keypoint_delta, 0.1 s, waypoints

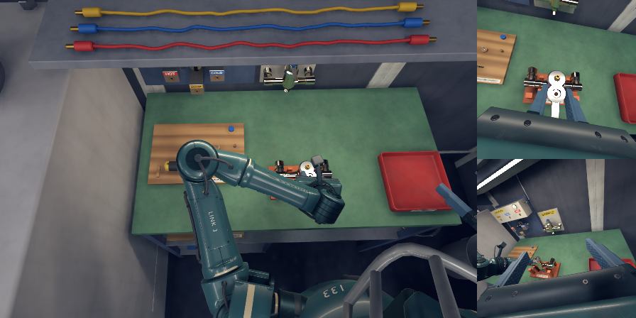R 491 608 217, -39 29 87, 92 12 37, 110. L 212 807 304, 6 77 64, 100 0 -10, 32. Base. Camera 994, 0 91 40, 100 -1 0

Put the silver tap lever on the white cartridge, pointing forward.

R500500500 L502500520468500503531500497 B500500500
